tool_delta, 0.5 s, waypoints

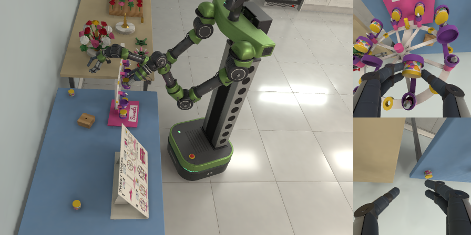R -433 1363 1681, -65 67 -35, 47 0 -88, 51, tips 0 -35 145, 12 34 146, -12 34 146. L -143 1150 1335, -69 69 22, -25 5 -97, 32, tips 0 25 145, 12 -24 146, -12 -24 146. Base. Camera 1495, 9 73 68, 99 -13 0

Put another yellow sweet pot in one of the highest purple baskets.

R500500500500500500501t500500500i500501500m500500500 L500500500500500500516t500509500i500492500m500492500
